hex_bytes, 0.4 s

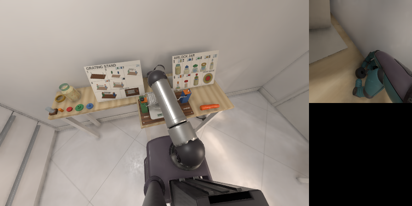R -35 777 764, -1 100 0, -60 -1 80, 20, tips 16 22 106, 17 71 108, 6 44 74, -10 40 66, -21 39 60. Base. Camera 778, 0 85 53, 100 0 0

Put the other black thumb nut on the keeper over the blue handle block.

80080680C800800800D9B8168427F680E7C7806800800800800800800800800800800800800
